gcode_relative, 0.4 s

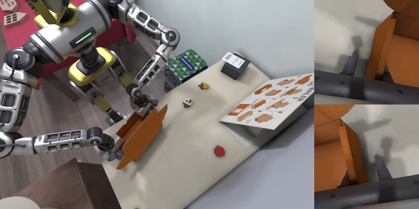R 476 -228 29, 47 7 -88, 11 -99 -2, 37. L 447 16 31, 47 2 -88, 9 -100 3, 38. Base. Camera 680 -145 800, -32 27 -91, 74 68 -5

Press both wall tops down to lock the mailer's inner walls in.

T1 G91 G1 X-0.5 Y4.1 Z-10.7 A0.3 B-0.2 C0.0 S31.1
T2 G91 G1 X0.3 Y-4.3 Z-11.9 A-0.3 B-0.2 C0.0 S31.7
M100 (base) 0.3 0.0 0.0
